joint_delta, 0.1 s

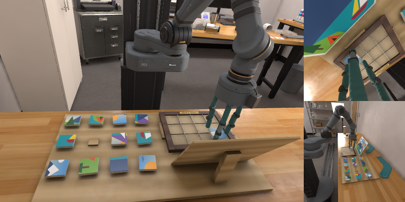R joints -35 16 30 114 -12 43 9, 507 193 63, 0 -2 -100, -1 -100 2, 59. Torso joints 736. Base. Camera 931 -130 483, -81 16 -56, 14 99 8

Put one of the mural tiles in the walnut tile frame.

R489492518485512492512489 B500500500
